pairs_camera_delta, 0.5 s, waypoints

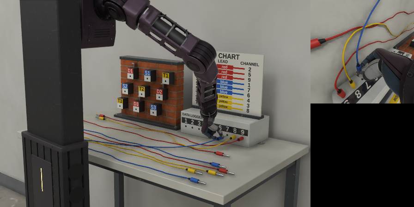R 256 134 1816, 74 58 35, -64 43 64, 3, tips 13 28 104, 14 51 105, 5 37 55, -9 35 49, -18 34 44. Base. Camera 561, 0 -98 -22

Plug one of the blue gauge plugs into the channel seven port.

position x=+10 y=-2 z=+10 rotation rx=+0.1 ry=-0.3 rz=-0.2 grip=-3 thumb thumb_x=+0 thumb_y=+4 thumb_z=-1 index index_x=+1 index_y=-5 index_z=-1 middle middle_x=+0 middle_y=+0 middle_z=+0 ring ring_x=+0 ring_y=+0 ring_z=+0 little little_x=+0 little_y=+0 little_z=+0 | base forward=+0 left=+0 turn_left=+0.0
